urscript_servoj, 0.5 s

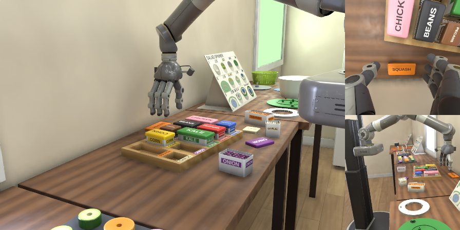R joints 6 62 -8 57 -11 73 -136, 767 -111 952, -2 3 -100, -21 98 3, 119, tips 0 -72 176, 30 70 178, 0 70 178, -30 71 178. Torso joints 856. Base. Camera -97 770 1220, 67 -70 -24, -72 -69 -2
servoj([0.1027, 1.0868, -0.1312, 1.0026, -0.1932, 1.2766, -2.3812])
rq_move(56)
set_thumb([0.000, -0.072, 0.176])
set_index([0.030, 0.070, 0.178])
set_middle([0.000, 0.070, 0.178])
set_ring([-0.030, 0.071, 0.178])
set_torso([0.856])
set_base([0.000, 0.000, 0.0000])

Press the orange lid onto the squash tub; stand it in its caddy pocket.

servoj([0.0903, 1.2442, -0.1335, 0.7206, -0.2482, 1.4101, -2.4160])
rq_move(53)
set_thumb([0.000, -0.073, 0.176])
set_index([0.030, 0.071, 0.177])
set_middle([0.000, 0.071, 0.178])
set_base([0.000, 0.000, -0.0001])
